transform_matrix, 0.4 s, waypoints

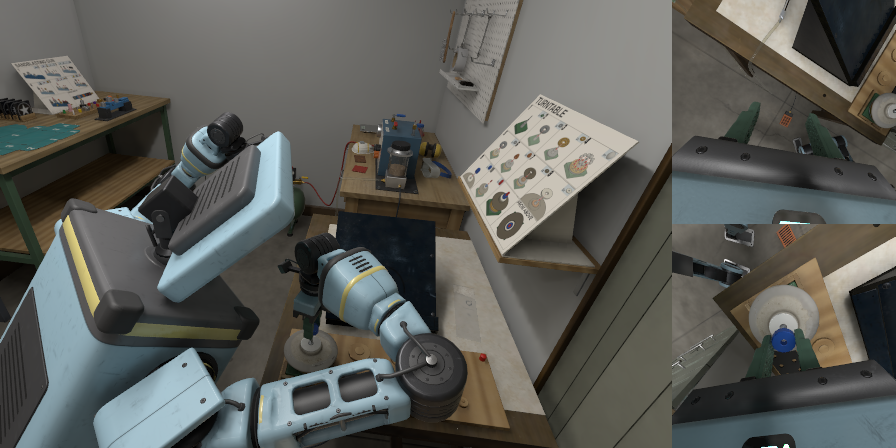R 391 -115 130, -1 0 -100, 87 49 -1, 30. L 484 272 280, 38 -19 -91, -42 -91 1, 65. Base. Camera 26 -569 756, 58 64 -51, 77 -63 8
right matrix: -0.492 0.871 -0.010 0.391 0.871 0.492 -0.001 -0.115 0.004 -0.009 -1.000 0.130; gripper: 0.030
left matrix: 0.821 -0.423 0.382 0.484 -0.381 -0.906 -0.185 0.272 0.425 0.007 -0.905 0.280; gripper: 0.065
base: 0.000 0.000 0.000

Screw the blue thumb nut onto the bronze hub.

right matrix: -0.492 0.871 -0.010 0.391 0.871 0.492 -0.001 -0.114 0.004 -0.009 -1.000 0.130; gripper: 0.022
